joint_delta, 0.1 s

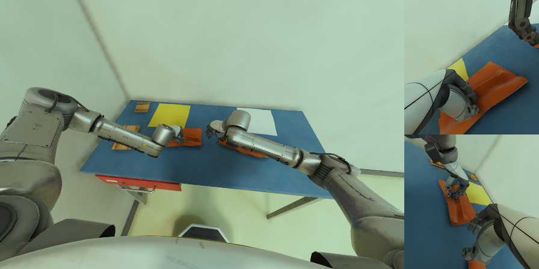R joints 44 34 -61 112 37 -65 31, 588 -6 215, 1 0 -100, 67 74 1, 40, tips 14 23 134, 25 79 135, 7 79 136, -11 79 131. L joints 68 55 -111 114 10 -58 116, 600 193 157, 5 -1 -100, -100 -1 -5, 6, tips 17 -39 134, 24 -61 134, 6 -61 135, -11 -59 131. Torso joints 850. Base. Head 6 50. Camera 133 9 796, 64 7 -77, 11 -99 0

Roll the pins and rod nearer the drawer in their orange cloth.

R500500500500500500500501t500501500i500499500m500499500r500500500 L500502500504499498500506t500503500i501496501m500497501r500495500 E500500
